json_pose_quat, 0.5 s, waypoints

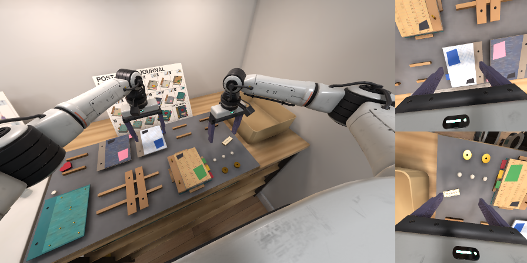R 479 -275 76, 0 0 -100, -7 100 0, 113. L 602 33 75, 0 0 -100, -5 100 0, 113. Base. Camera 145 -28 526, 64 -24 -73, -35 -94 0
{"right": {"position": [0.479, -0.275, 0.076], "rotation": [0.003, -0.033, 0.999, 0.002], "gripper": 0.113}, "left": {"position": [0.602, 0.033, 0.075], "rotation": [0.002, 0.026, -1.000, -0.002], "gripper": 0.113}, "base": [0.000, 0.000, 0.000]}

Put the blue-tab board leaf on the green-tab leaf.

{"left": {"position": [0.603, 0.031, 0.039], "rotation": [0.000, 0.028, -1.000, 0.000]}}
